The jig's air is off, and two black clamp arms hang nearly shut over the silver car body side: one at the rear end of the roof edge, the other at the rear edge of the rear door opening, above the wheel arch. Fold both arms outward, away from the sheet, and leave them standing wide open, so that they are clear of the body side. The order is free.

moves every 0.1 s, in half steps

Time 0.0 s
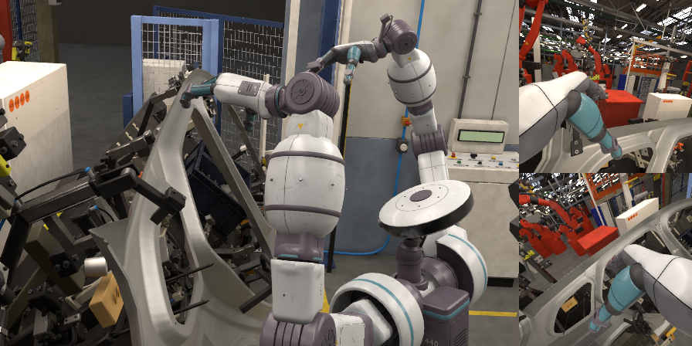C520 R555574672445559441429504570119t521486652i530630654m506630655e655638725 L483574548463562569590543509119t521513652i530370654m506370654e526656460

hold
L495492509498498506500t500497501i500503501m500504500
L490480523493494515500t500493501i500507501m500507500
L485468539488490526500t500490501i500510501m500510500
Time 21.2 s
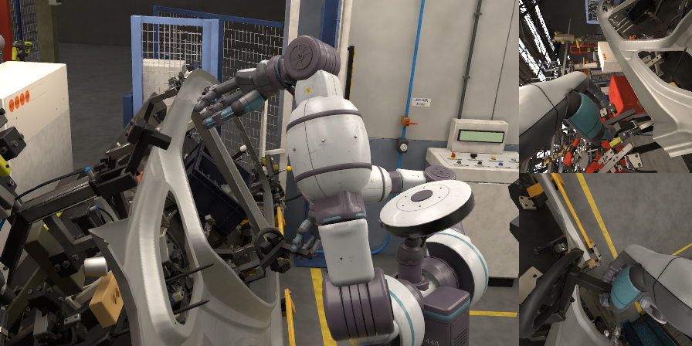C520 R547746717440566455561574528016t516536652i530572655m506573654e675684744 L479573532418555485522505403050t522477653i530407654m506407655e550636463

R499502494501502498500t499500500i500501500m500501500
R498500496t499499500
R500498497i500501500m500501500
R503496500t500500499i500501500m500501500
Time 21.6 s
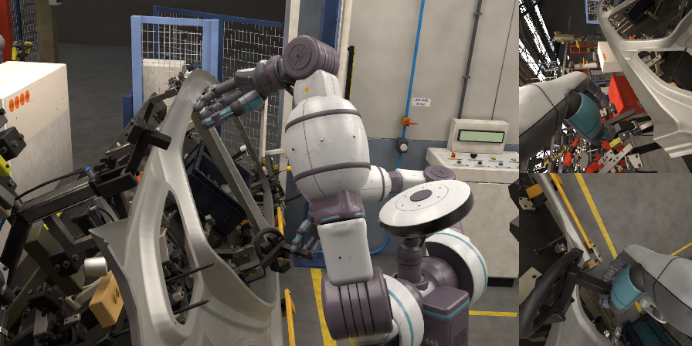C520 R547746717440567456562574528020t516534653i530574655m506575655e675683744 L478573532418555485522505403050t522477653i530407654m506407655e550636463

R512488507t500498500i500503500m500503500
R522478514t502494500i500508499m500508499
R530470523t504492501i499515499m500512499
R535468527t504491501i499515500m500513500
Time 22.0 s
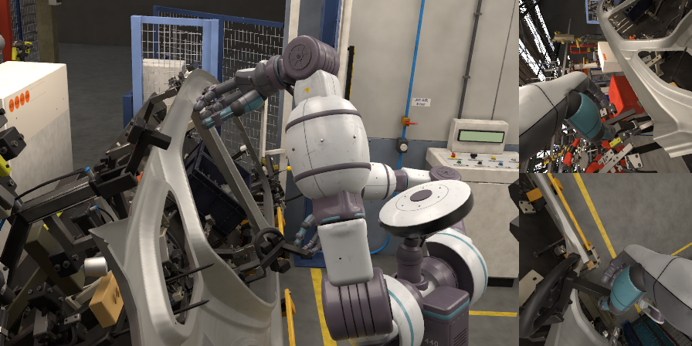C520 R552740721440567456562574528037t518528653i530585654m506584654e680683743 L478573532418555485522505403050t522477653i530407654m506407655e550636463

R542464530t503491500i500512500m500512500
R545462533t502495500e545498487
R545462533t501498500i500502500m500503500e545500487
R544466532t501501500e540502488
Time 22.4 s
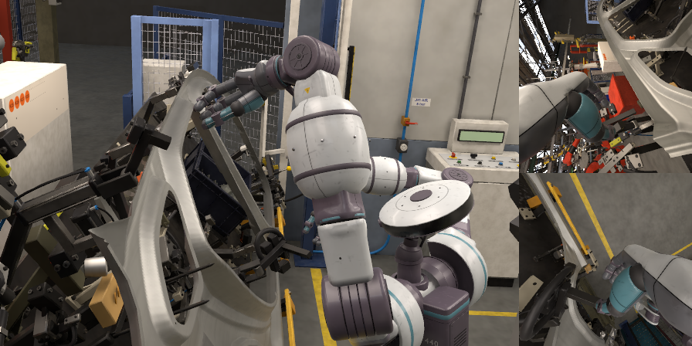C520 R562732728440567456562574528051t521521653i530593654m506593654e689684741 L478573532418555485522505403050t522477653i530407654m506407655e550636463

R541474529
R533476526
R525484520
R521486516
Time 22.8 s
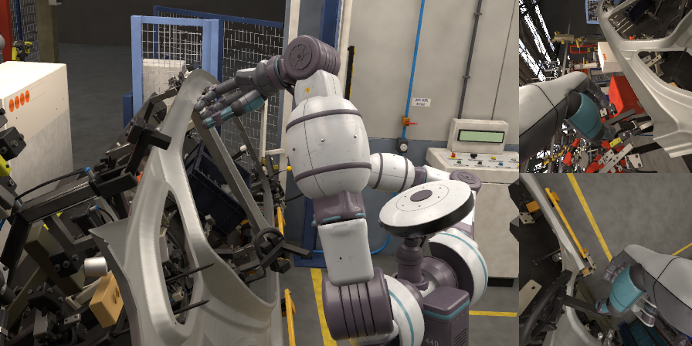C520 R569728733440567456562574528050t521522653i530593655m506593654e696685739 L478573532418555485522505403050t522477653i530407654m506407655e550636463

R511492509
hold
hold
hold
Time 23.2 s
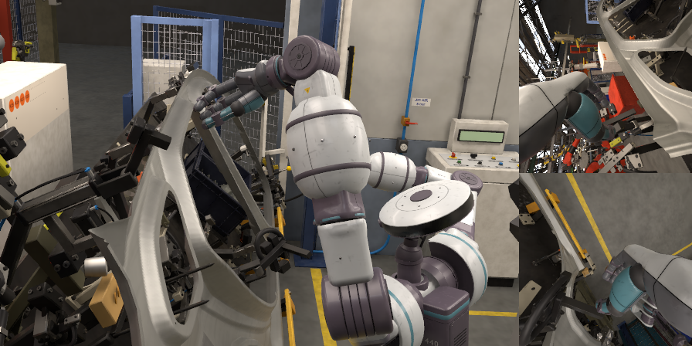C520 R570727734440567456562574528050t521522653i530593655m506593654e697686738 L478573532418555485522505403050t522477653i530407654m506407655e550636463

hold
hold
hold
hold
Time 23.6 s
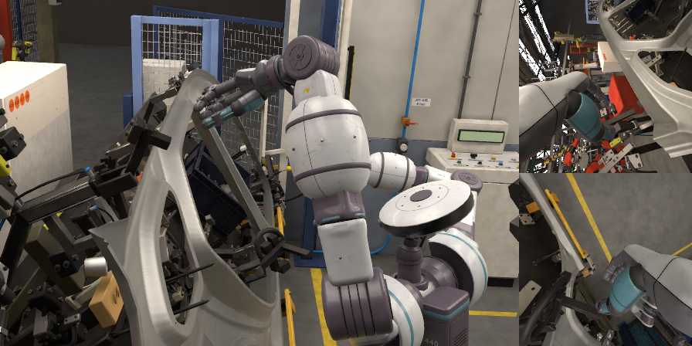C520 R570727734440567456562574528050t521522653i530593655m506593654e697686738 L478573532418555485522505403050t522477653i530407654m506407655e550636463

done
